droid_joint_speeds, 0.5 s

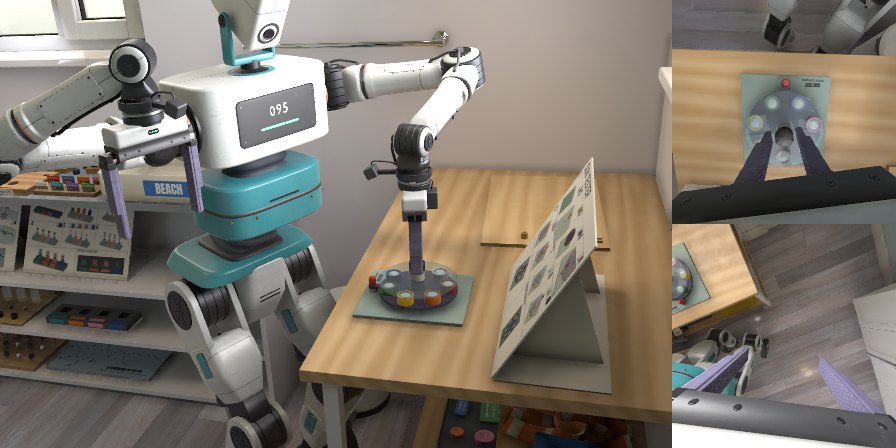R joints 170 83 -131 127 -58 115 -132, 262 -358 304, 0 0 -100, 0 -100 0, 128. L joints 99 30 -107 108 -86 76 116, 416 104 85, 0 0 -100, -65 76 0, 43. Torso joints 332. Base. Camera 1286 -889 748, -68 61 -40, 69 72 -7

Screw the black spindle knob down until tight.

[0.00, 0.00, 0.00, 0.00, 0.00, 0.00, 0.00, 0.00, 0.00, 0.00, 0.00, 0.00, 0.00, 0.00, 0.01, 0.84, 0.000, 0.000, 0.000, 0.000]
